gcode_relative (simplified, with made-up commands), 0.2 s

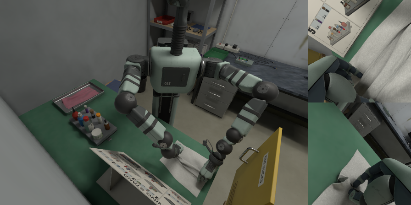R 400 7 11, 0 0 -100, -72 69 0, 0, tips 13 30 102, 14 46 102, 5 37 53, -9 35 48. L 523 133 13, 1 0 -100, -72 69 0, 35, tips 13 -4 106, 13 -66 106, 5 -36 58, -8 -34 52. Base. Camera 817 -149 801, -73 5 -68, 2 100 4

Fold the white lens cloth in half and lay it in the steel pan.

T1 G91 G1 X0.1 Y0.3 Z-1.6
T1 M100 (thumb) 0.1 2.6 0.0
T1 M100 (index) 0.3 -3.0 0.2
T2 G91 G1 X-0.2 Y0.1 Z1.5 A0.0 B0.0 C0.0 S9.8
T2 M100 (thumb) 0.0 -7.1 -2.0
T2 M100 (index) 1.1 5.8 -2.4
T2 M100 (middle) 0.0 0.0 -1.7
T2 M100 (ring) 0.0 0.0 -1.6
